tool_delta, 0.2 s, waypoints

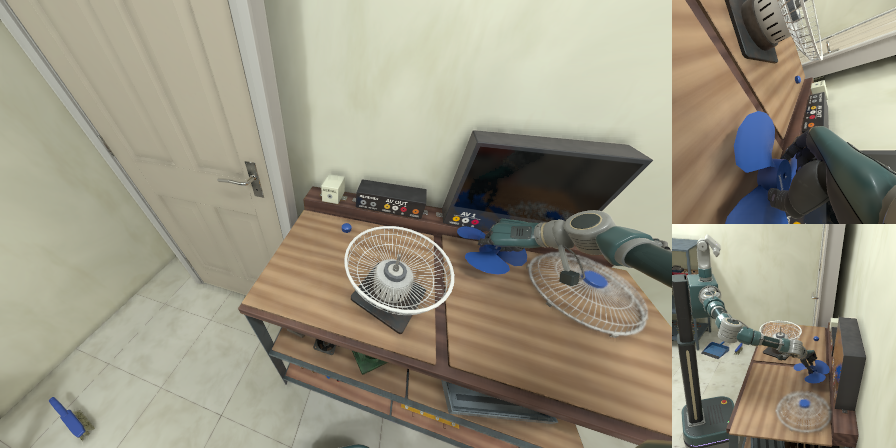R 466 502 455, 18 85 49, -94 0 35, 24, tips 15 19 124, 15 72 125, 6 45 63, -10 42 56, -22 41 51. Base. Camera 594, 0 67 74, 100 0 0

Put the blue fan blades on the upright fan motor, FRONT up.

R500500501500500500485t502526493i504474492m500499500r500500500l500500500 B500500500
